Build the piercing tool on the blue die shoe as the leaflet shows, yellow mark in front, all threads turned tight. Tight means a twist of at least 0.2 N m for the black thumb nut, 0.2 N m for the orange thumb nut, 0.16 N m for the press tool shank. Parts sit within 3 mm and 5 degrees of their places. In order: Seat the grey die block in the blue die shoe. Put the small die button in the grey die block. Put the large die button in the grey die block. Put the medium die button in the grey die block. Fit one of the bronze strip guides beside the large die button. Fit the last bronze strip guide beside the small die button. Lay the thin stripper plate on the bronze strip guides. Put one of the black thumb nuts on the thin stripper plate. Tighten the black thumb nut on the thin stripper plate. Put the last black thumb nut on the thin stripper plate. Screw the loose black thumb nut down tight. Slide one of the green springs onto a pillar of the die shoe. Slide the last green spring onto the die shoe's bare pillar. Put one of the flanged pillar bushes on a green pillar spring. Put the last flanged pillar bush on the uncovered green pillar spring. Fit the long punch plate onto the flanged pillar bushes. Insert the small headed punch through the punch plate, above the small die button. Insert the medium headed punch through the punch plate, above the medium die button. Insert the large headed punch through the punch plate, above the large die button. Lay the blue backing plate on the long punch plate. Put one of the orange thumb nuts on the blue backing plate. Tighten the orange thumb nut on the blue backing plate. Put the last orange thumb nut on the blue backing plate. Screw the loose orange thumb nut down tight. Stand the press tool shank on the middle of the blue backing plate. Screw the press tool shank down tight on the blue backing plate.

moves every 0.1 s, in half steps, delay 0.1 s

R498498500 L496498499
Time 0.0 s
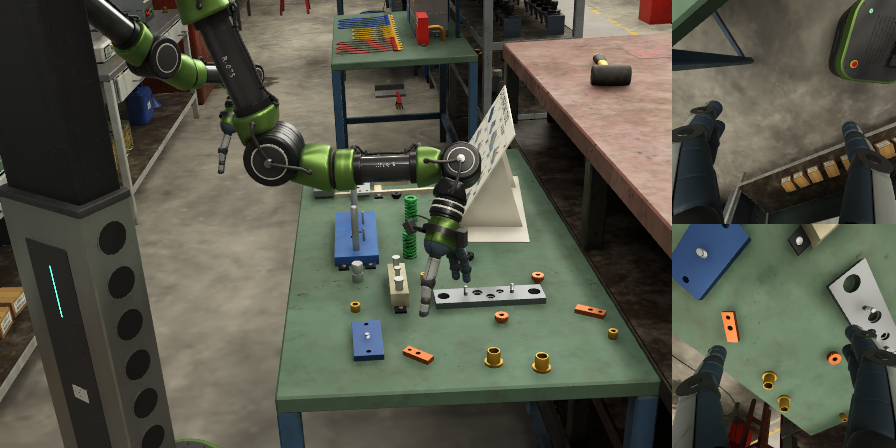C524 R539678574500600500557500582126t500425646i512574647m488574647e463615599 L419678773500600500443500418126t500575645i512426647m488426647e383591721

R494484501500498500500 L496502507505502495500
R487462503500494500500 L494508519515504489500
R475432511500486498500 L465518519523514487500
R459406518498474498500 L423524506528528485500
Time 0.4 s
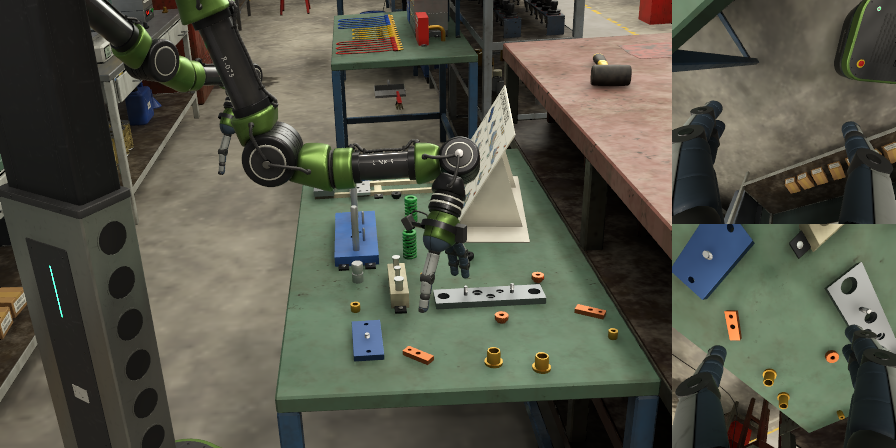C524 R538674574500600500555500584126t500425646i512574647m488574647e462615600 L419679775503600505442506419126t500575645i512426647m488426647e382593720

R447388529496466491500 L382522487526538491500
R436378541492464482500 L357510469523546497500
R433376547488470471500 L352496456518546504500
R437378546485480464500 L352482448512546509500
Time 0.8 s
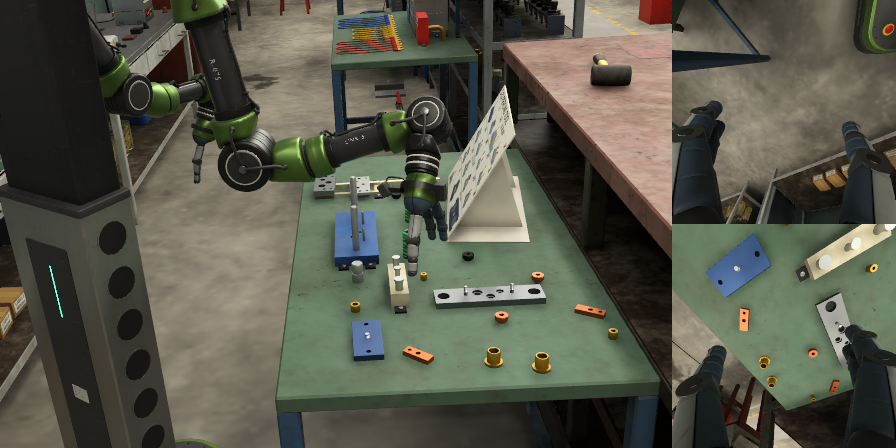C524 R530656580507600497539500592126t500425646i512574647m488574647e450618602 L400682773511598517426520436126t500575645i512426647m488426647e367608703

R447396538487490465500 L356468445510540512500
R457424528492496470500 L358458445507536514500
R472454516496500479500 L363448444505530515500
R484478507 L365440444503522515500
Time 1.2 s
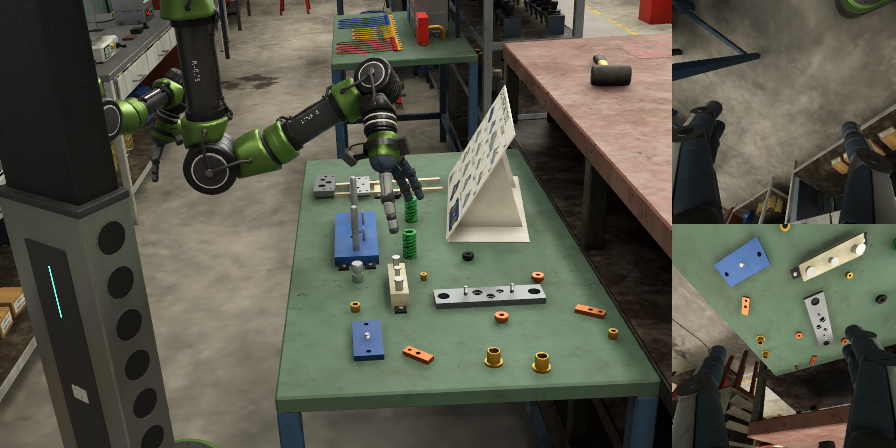C524 R522640585526596492532500595126t500425646i512574647m488574647e433618603 L379677766511597520413519454126t500575645i512426647m488426647e353617683

L368434447501516515500
L370428450501510515500
L371424454503502515500
L370422456503496513500
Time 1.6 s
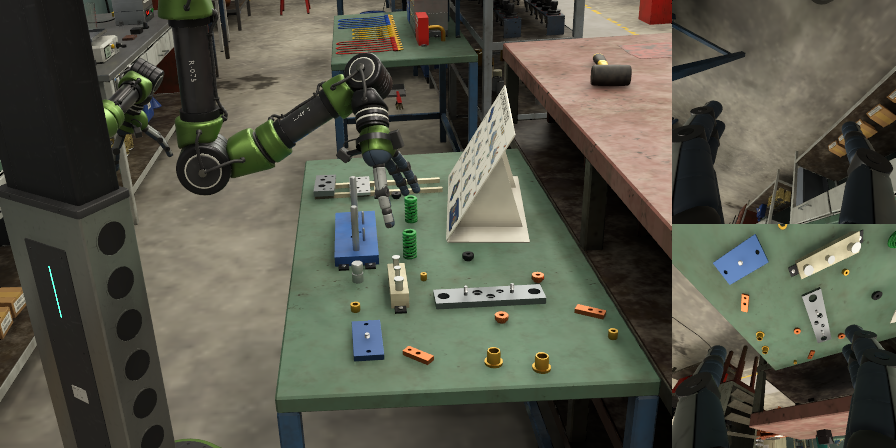C524 R520638586530595491533498595126t500425646i512574647m488574647e430618603 L353665756505598521407512465126t500575645i512426647m488426647e346618669

L370422458503490513500
L370422460503484513500
L369424462505478513500
L368426459505474513500
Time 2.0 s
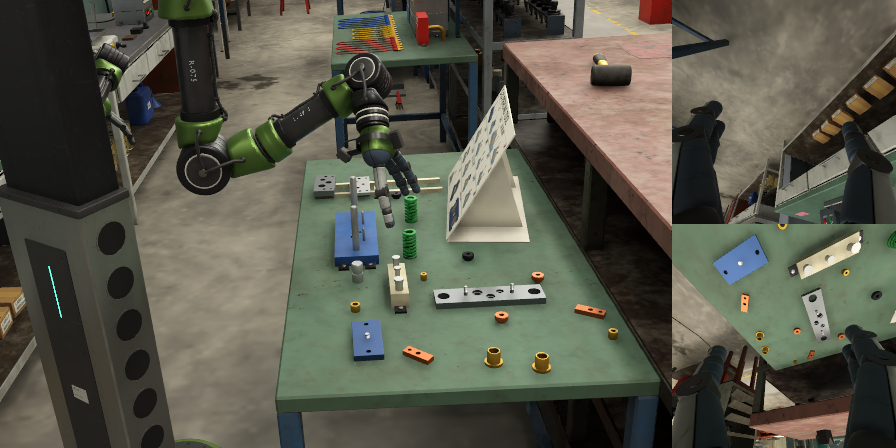C524 R520638586530595491533498595126t500425646i512574647m488574647e430618603 L334653750498597523408507461126t500575645i512426647m488426647e345618660

L370432458505470513500
L374440457505466513500
L392454460504468511500
L415472467503472507500
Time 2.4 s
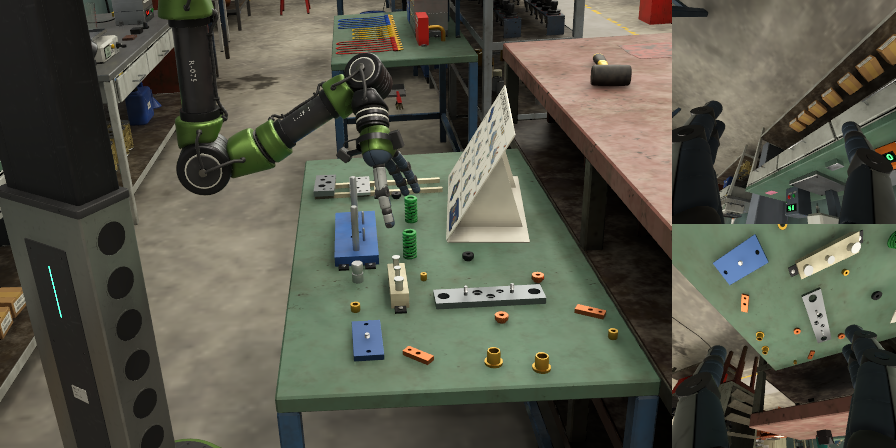C524 R520638586530595491533498595126t500425646i512574647m488574647e430618603 L309640742486596525417503445126t500575645i512426647m488426647e347618658

L444486476503478505500
L470496487
hold
hold
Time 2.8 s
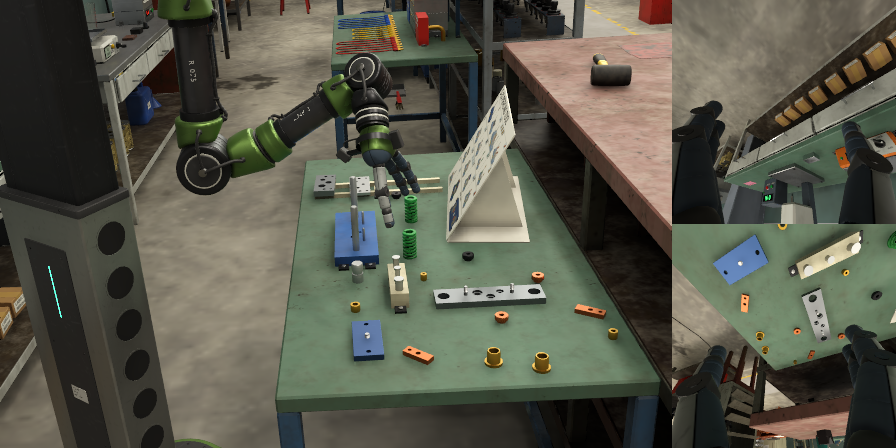C524 R520638586530595491533498595126t500425646i512574647m488574647e430618603 L300638738481595525423502436126t500575645i512426647m488426647e347618660

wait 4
R498498498
L498500498
hold
hold
B501501498
B502504491
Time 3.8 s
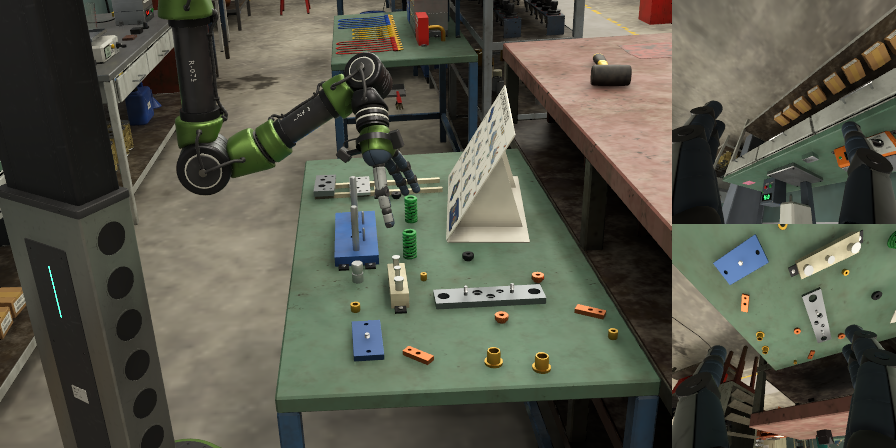C524 R520637586530595491533498595126t500425646i512574647m488574647e430618603 L300638738481595525424501436126t500575645i512426647m488426647e347618660

B505508482
B508512472
B510515463
B512519455
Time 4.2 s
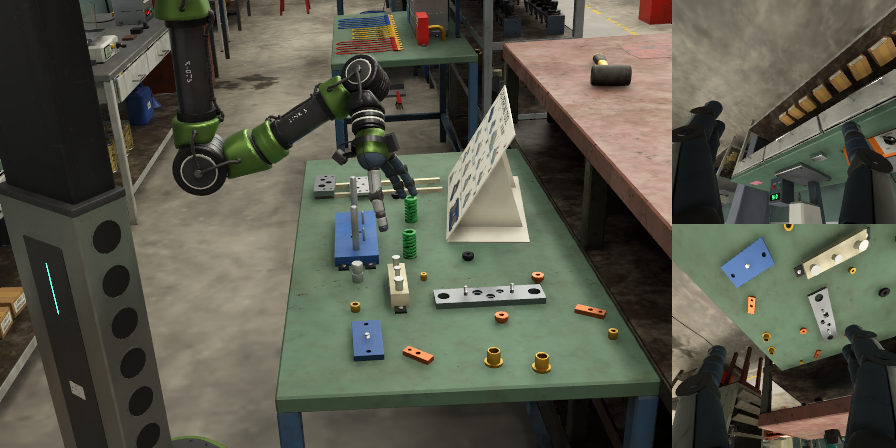C524 R517638582530595490538498593126t500425646i512574647m488574647e428618604 L305637745482595526420501440126t500575645i512426647m488426647e348618665

B515522447
L498500502 B517525440
B519527434
B521528429
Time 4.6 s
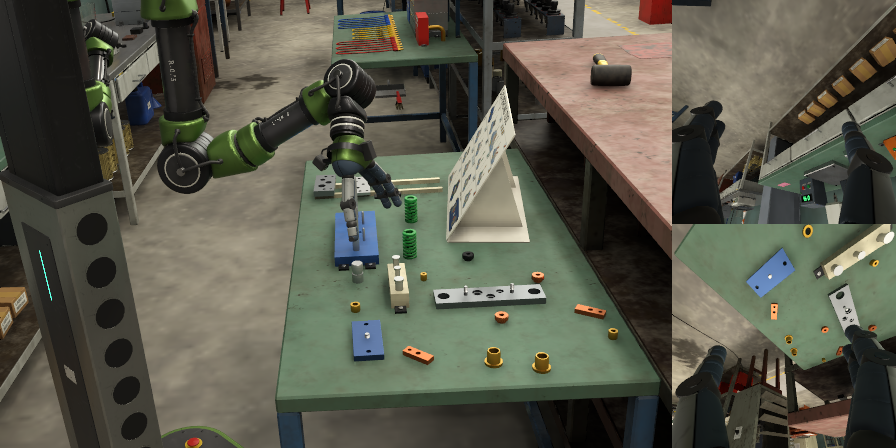C524 R505637571528595485552498586126t500425646i512574647m488574647e421618607 L322638766486595529412501453126t500575645i512426647m488426647e352618680

B522530425
B522531423
B523532421
B523532421
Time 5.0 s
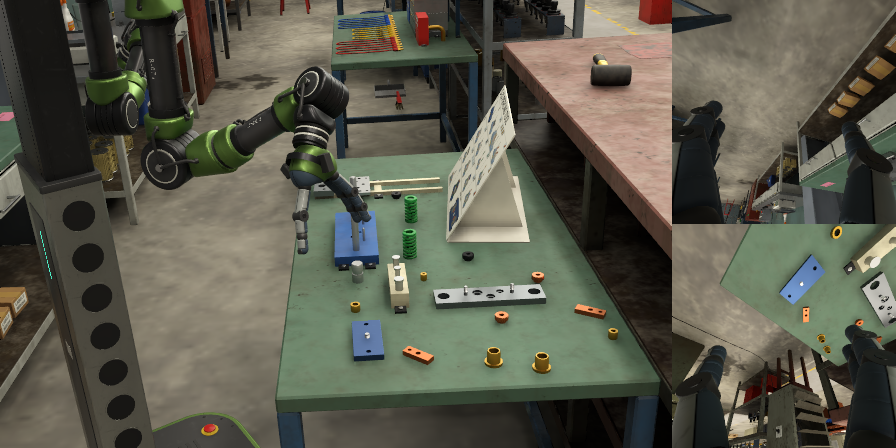C524 R487637560524595479570498572126t500425646i512574647m488574647e413618613 L352638791493595531403501474126t500575645i512426647m488426647e362618700

B523532422
B522531424
B521529427
B519527431
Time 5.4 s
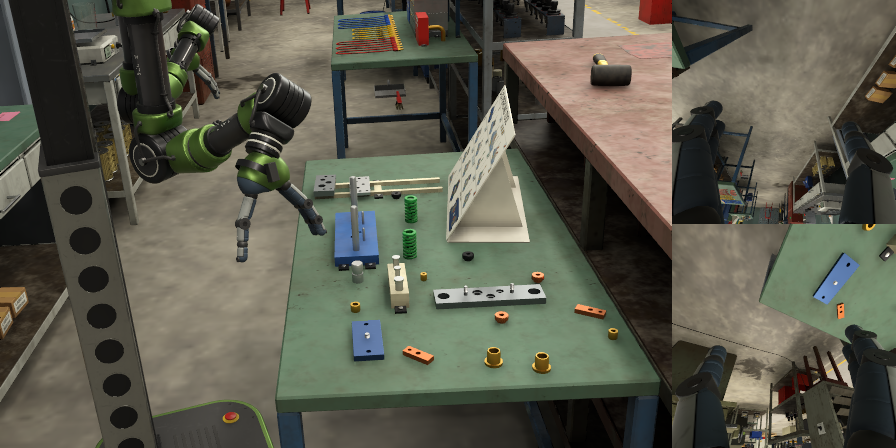C524 R465637553518595474585498553126t500425646i512574647m488574647e406618622 L389638809501595531400501498126t500575645i512426647m488426647e377618719

B518526437
B516523444
B514520451
B511517459
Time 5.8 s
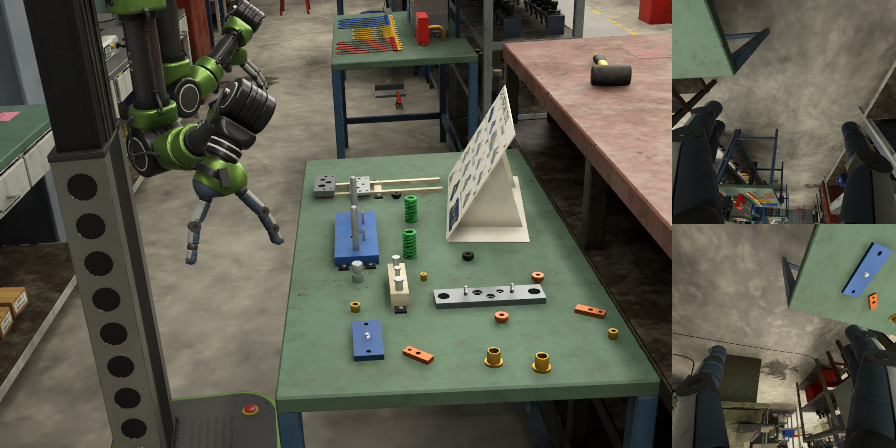C524 R446637550512595471594498535126t500425646i512574647m488574647e401618630 L423638817507595531402501518126t500575645i512426647m488426647e392618730

B509514468
B506510477
B504505486
hold
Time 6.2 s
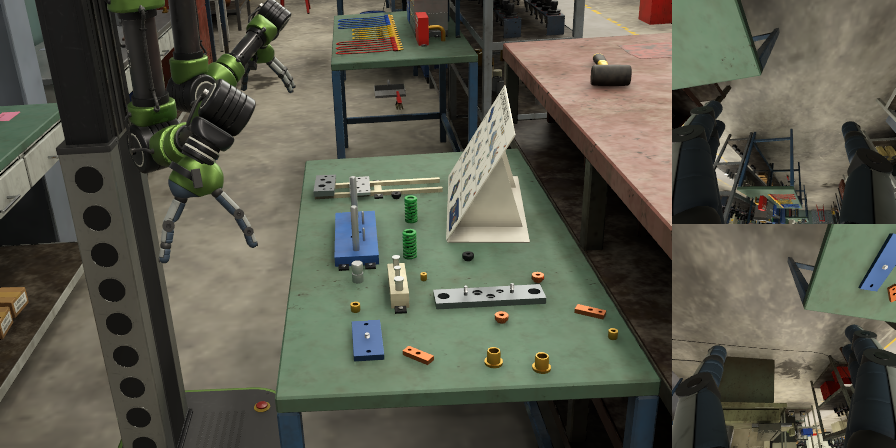C524 R436637551509595470597499525126t500425646i512574647m488574647e400618635 L440638819510595530404501528126t500575645i512426647m488426647e401618735

hold
hold
R497500500
hold
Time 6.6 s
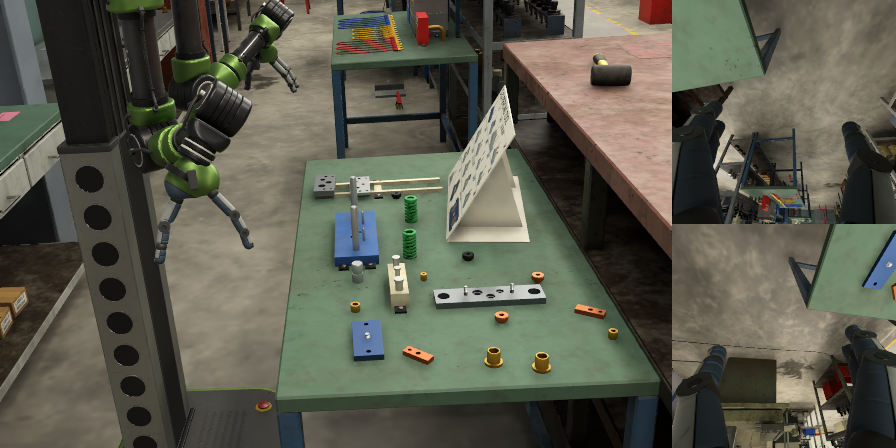C524 R435637550509595470597498524126t500425646i512574647m488574647e400618635 L442638818510595530404501529126t500575645i512426647m488426647e402618735

hold
L499500501
hold
hold
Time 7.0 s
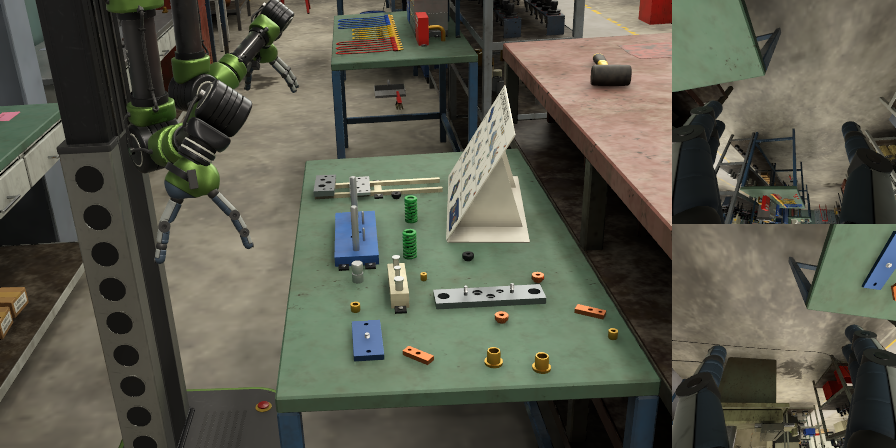C524 R435637551509595470597498524126t500425646i512574647m488574647e400618635 L442638818510595530404501529126t500575645i512426647m488426647e402618735

R497502500 L499500499
R497510500e500510500 L497510500e500510500
R499524501e500526500 L499526501e500526500
R500542500e500542500 L499544501e500542500
